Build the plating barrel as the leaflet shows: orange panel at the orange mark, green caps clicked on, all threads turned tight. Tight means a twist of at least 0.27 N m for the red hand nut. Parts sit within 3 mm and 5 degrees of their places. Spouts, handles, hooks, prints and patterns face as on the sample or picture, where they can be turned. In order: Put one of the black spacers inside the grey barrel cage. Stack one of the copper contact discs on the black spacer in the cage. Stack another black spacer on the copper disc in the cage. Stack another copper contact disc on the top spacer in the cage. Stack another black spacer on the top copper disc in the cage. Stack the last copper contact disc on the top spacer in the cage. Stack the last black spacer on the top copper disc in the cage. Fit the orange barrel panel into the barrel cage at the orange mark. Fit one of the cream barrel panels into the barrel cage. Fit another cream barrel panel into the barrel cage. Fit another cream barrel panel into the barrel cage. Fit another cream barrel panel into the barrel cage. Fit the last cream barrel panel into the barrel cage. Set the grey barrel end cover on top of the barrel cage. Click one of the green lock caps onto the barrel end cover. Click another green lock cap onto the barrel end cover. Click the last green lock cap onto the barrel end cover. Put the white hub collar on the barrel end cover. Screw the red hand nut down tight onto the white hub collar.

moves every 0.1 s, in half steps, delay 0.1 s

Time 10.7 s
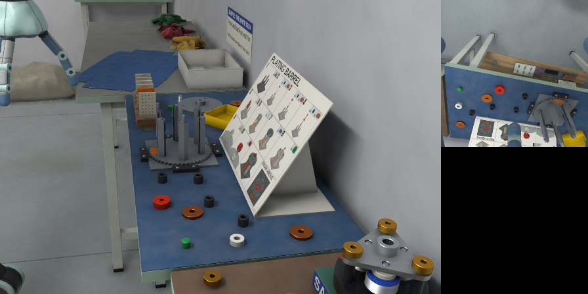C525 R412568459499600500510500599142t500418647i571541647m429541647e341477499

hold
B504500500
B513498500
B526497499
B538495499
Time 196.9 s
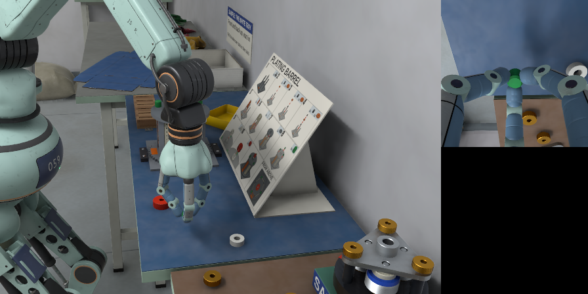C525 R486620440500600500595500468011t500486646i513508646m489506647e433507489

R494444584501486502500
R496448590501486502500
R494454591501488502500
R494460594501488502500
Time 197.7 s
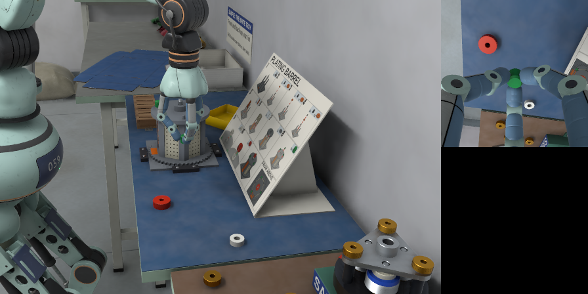C525 R483599480500600499599500488011t500486646i513508646m489506647e419487513

R493478599501488502500
R494482601501488502500
R494488601503488500500
R495502592503488500500
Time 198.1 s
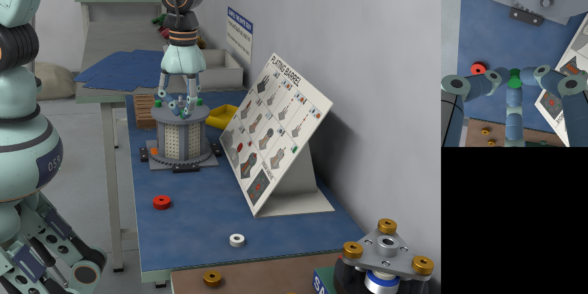C525 R481594501500600499600500498011t500486646i513508646m489506647e412482522

R495514578503490500500
R498522548502494499500i488491493m513492492
R498522518
R499514506
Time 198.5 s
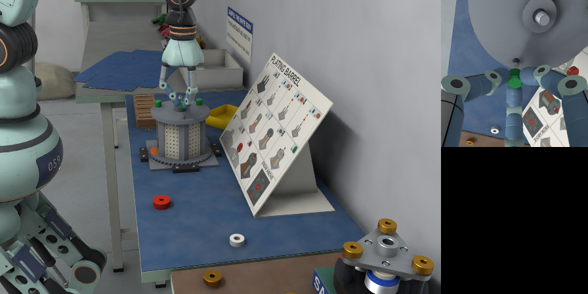C525 R480596518500600499600500505011t500486646i513507646m489506647e411481526

R500506500
hold
R500500500
R500500500t500514493i484490490m517490489
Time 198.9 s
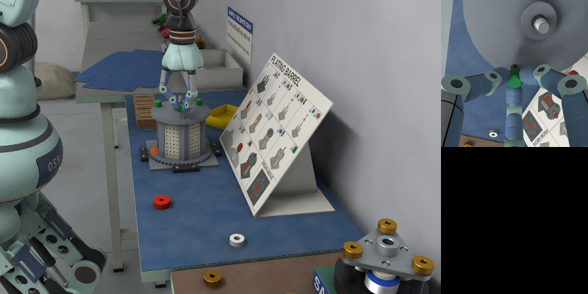C525 R480598518500600500600500505011t500486646i513507646m489506647e412481526

R500504497t500523486i472483479m528484477
R502508496t500531479i464479468m536479466
R502512496t500531478i464479467m536479466
R500512497t500528481i467480472m533481471
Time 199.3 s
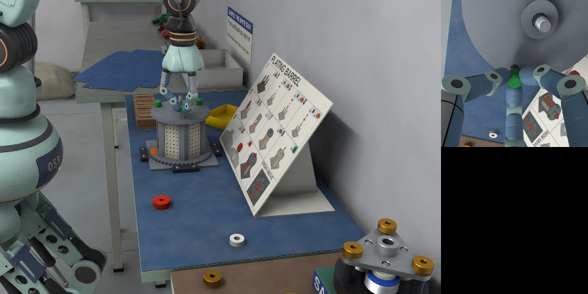C525 R480599518500600500600500505009t500487646i512507646m491505646e413482526

R500510500t500523486i473483479m527484479
R500510500500498500500t500522487i474483480m526484480
R500512500
R500512500m526484479
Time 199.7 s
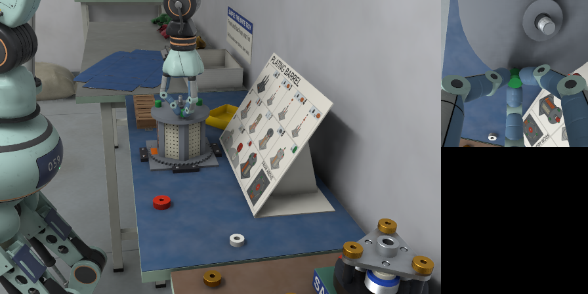C525 R480602518500600500600500506010t500487646i512507646m490506646e414482526

R500510500
R500510500
R500514500t500524485i472482478m528484477
R500518500t500527482i469481473m531482473
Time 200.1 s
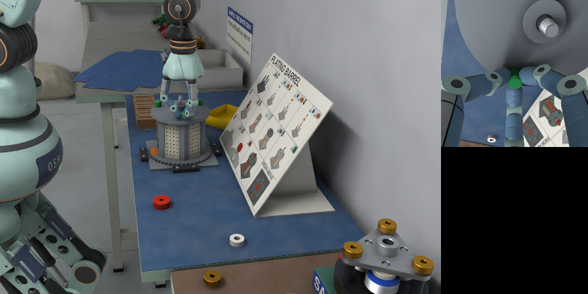C525 R480603518500600500600500506010t500487646i512507646m491506646e415483526

R500518500t500529480i467479470m533480470
R500522500t500530479i465480468m535479466
R500526500
R500530500
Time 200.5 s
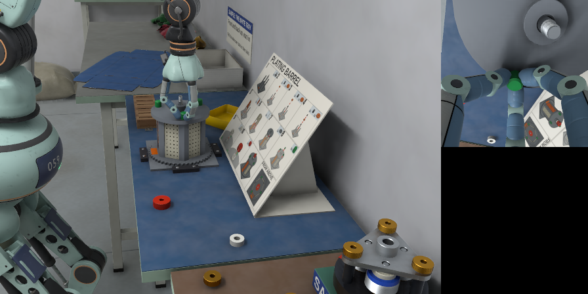C525 R480604518501600500600499506008t500488645i511507644m492507645e416483526

R500534500
R503502500
hold
hold
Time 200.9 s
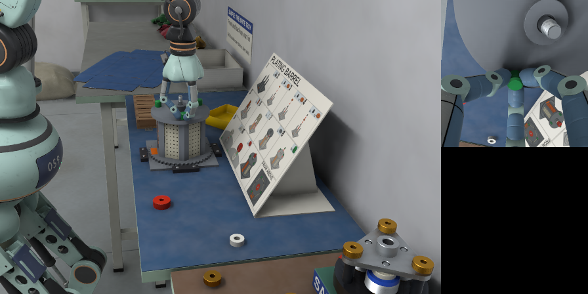C525 R480604518500600500600500506009t500487645i512507645m492507645e416483526

R500502500
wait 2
R498500501t500520488i475485482m525485481
Rt500505498i493496497m507496497
Rt500498500i501500500m499500500
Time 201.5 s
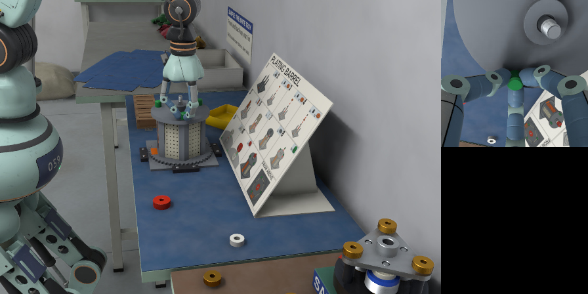C525 R480604518500600500600500506009t500488645i512507645m492507645e416483526

R500500500t500496500i502501500m498501500
R500490500t500493500i505503500m493504500
R502476499t500485500i513507500m485508499
R505452489500496500500t500487501i513507500m485507500
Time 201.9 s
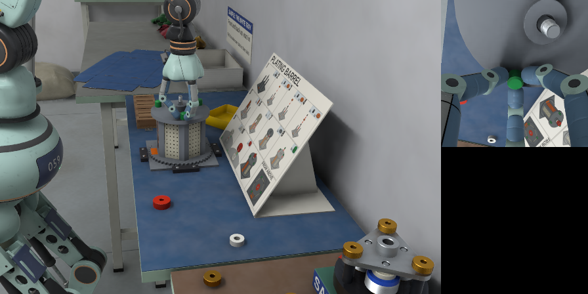C525 R480603518500600500600500506017t500483645i515509646m488509646e415483526

R509438471500492500500t500492501i508504501m490504501
R519452442498488501500
R532478415498482501500
R537504404500480500500
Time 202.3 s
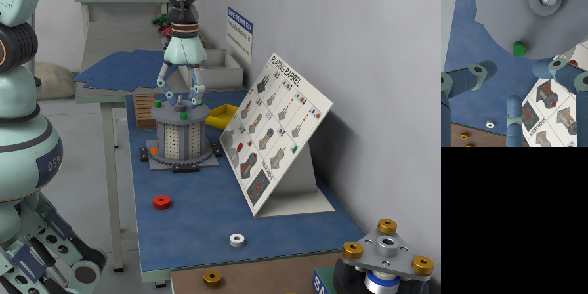C525 R482592511500600500599500511043t500471646i526515646m475515646e411481525

R537518401500482500500
R534528404498482501500
R535534405497480500500
R535540408499480498500
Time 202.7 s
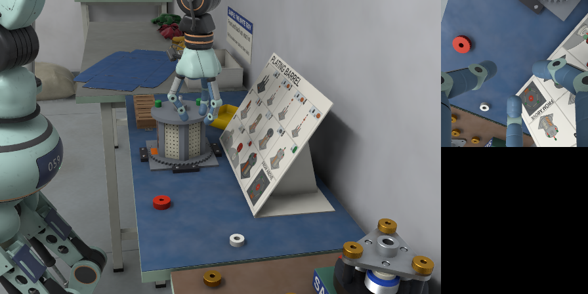C525 R491595490499600500597501526043t500471646i526515647m474515647e421487516

R533544409499482498500
R534546411499482498500
R533546412497480500500
R531550413497480500500
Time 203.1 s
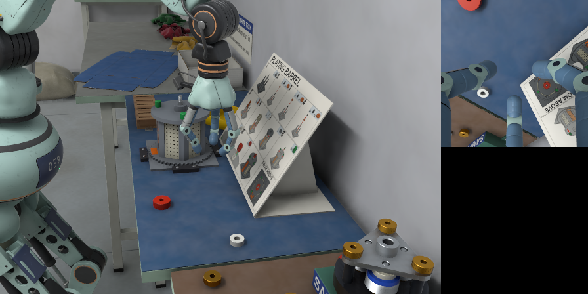C525 R498604470500600501592500539043t500471646i526515647m474515647e432498505

R532554415499482498500
R533558417499482498500
R531560421499480498500
R526564430497482500500
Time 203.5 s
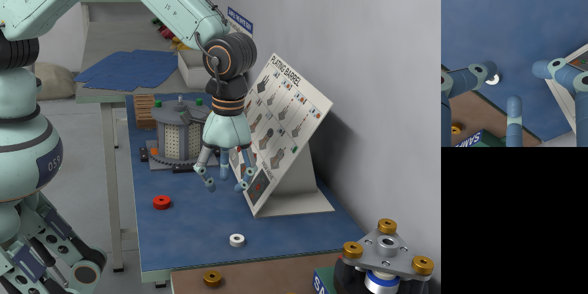C525 R505615451500600501585500552043t500471646i526515647m474515647e441513493

R522560442497486500500
R516548464499488498500
R507534483
R503516493499498498500
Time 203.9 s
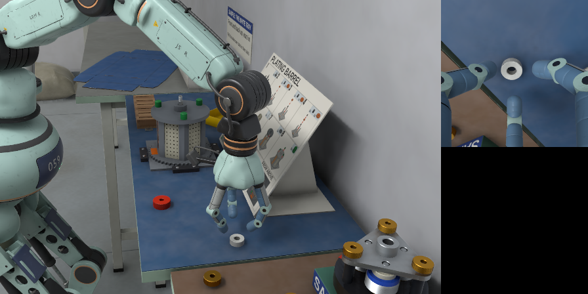C525 R510628439499600500578500562043t500471646i526515647m474515647e446529485

hold
hold
R501510502
R501520502
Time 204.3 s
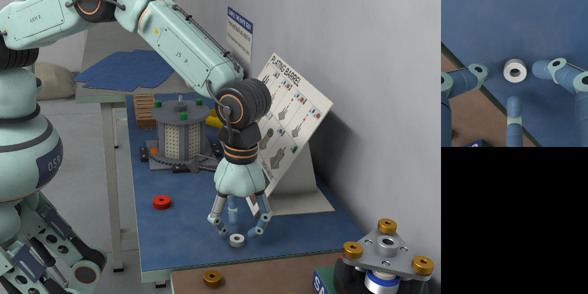C525 R510630438500600500578500563043t500471646i526515647m474515647e447530484

R501522502
R501520502
R500514500
hold
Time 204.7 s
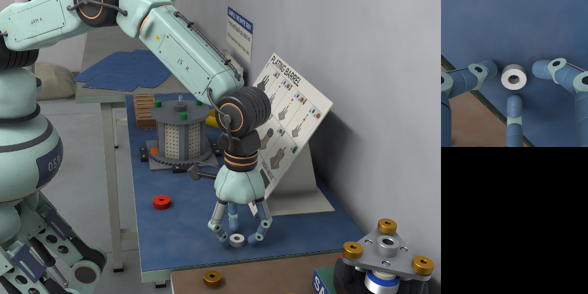C525 R511634438500600500578500563043t500471646i526515647m474515647e448533484

hold
hold
Rt500505500i496498500m505497500
hold
Rt500505500i496497500
